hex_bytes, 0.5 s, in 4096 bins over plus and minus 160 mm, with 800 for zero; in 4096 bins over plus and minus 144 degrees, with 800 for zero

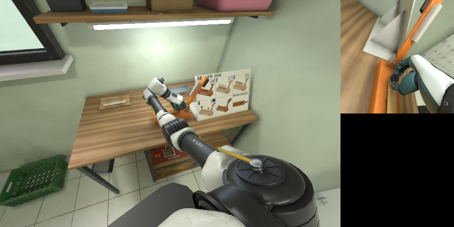R 63 563 577, 14 99 -1, 99 -14 -3, 20, tips 15 29 124, 24 64 125, 6 64 125, -10 40 63, -21 39 57. Base. Head -34 45. Camera 1449, 1 73 68, 100 -2 0

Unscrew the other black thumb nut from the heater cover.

7F180B800803859599F587FC7E18157F780980A80280F8078018007CC7FE80C7CF800800800800800
